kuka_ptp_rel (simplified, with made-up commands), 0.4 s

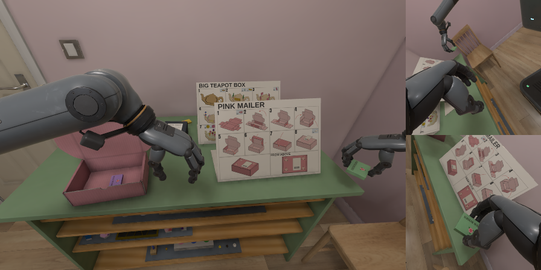R joints 25 109 -31 90 137 -58 -52, 507 -515 928, 0 0 -100, 77 64 0, 44, tips 17 15 124, 26 75 125, 6 75 124, -15 75 121. L joints 73 77 -44 133 121 -66 -16, 405 49 1021, -1 0 -100, 0 100 0, 50, tips 17 -14 123, 27 -80 125, 6 -81 124, -16 -80 121. Torso joints 543. Base. Camera 139 -3 1316, 82 -2 -57, -3 -100 0

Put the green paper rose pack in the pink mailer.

R: PTP_REL {A1 0.08, A2 -0.08, A3 0.06, A4 -0.04, A5 -0.13, A6 -0.12, A7 0.13}
R: GRIP(28.9)
L: PTP_REL {A1 0.00, A2 -0.10, A3 -0.07, A4 -0.12, A5 -0.05, A6 -0.03, A7 -0.04}
L: GRIP(50.4)
SET_base({forward -121.7, left -3.9, turn_left 3.77})
